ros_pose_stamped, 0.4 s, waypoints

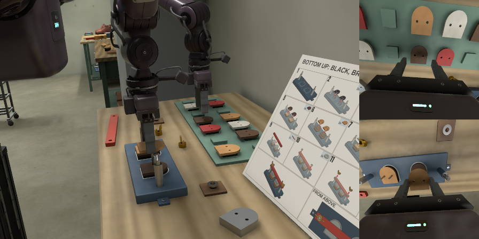R 305 -85 95, 0 0 -100, 6 -100 0, 53. L 499 245 68, 0 0 -100, 3 -100 0, 67. Base. Camera 275 -854 398, 13 94 -31, 99 -16 -7
right_pose: {position: {x: 0.3050, y: -0.0854, z: 0.0947}, orientation: {x: 1.000, y: 0.031, z: 0.000, w: 0.000}}
right_gripper: {position: 0.0528}
left_pose: {position: {x: 0.4989, y: 0.2449, z: 0.0683}, orientation: {x: 1.000, y: 0.014, z: 0.002, w: 0.000}}
left_gripper: {position: 0.0668}
base: {forward: 0.0000, left: 0.0000, turn_left: 0.000}

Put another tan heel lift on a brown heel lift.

right_pose: {position: {x: 0.3057, y: -0.0851, z: 0.0918}, orientation: {x: 1.000, y: 0.031, z: 0.000, w: 0.000}}
right_gripper: {position: 0.0431}
left_pose: {position: {x: 0.4988, y: 0.2447, z: 0.0653}, orientation: {x: 1.000, y: 0.014, z: 0.002, w: 0.000}}
base: {forward: 0.0002, left: 0.0001, turn_left: 0.000}
